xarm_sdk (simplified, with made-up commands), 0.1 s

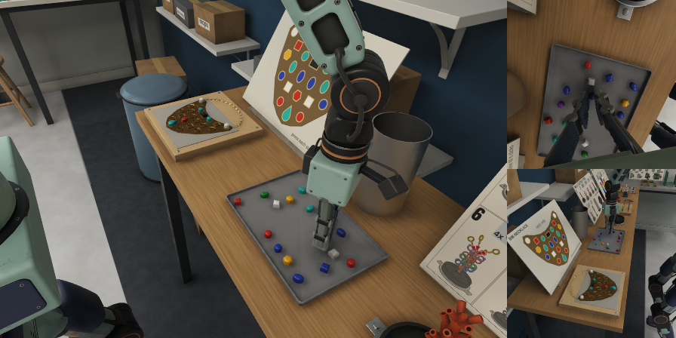R 481 -141 37, 1 0 -100, -91 -42 -1, 13. Base. Camera 163 -380 489, 44 64 -63, 83 -56 2
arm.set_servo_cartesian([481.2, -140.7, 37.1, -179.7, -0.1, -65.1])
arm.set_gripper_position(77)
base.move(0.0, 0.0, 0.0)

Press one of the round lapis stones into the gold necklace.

arm.set_servo_cartesian([480.3, -136.3, 54.1, -179.7, -0.1, -64.8])
arm.set_gripper_position(0)
base.move(0.1, 0.1, 0.0)
